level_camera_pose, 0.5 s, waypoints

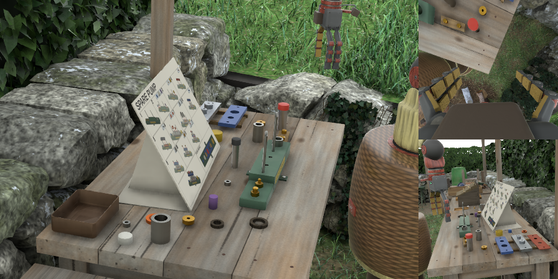R 396 594 2155, -1 100 0, -15 0 99, 132. Base. Camera 804, 2 38 93, 100 -5 0
R599649789499600500485500599132 B500500500

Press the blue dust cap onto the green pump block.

R571653777494600496451500587086
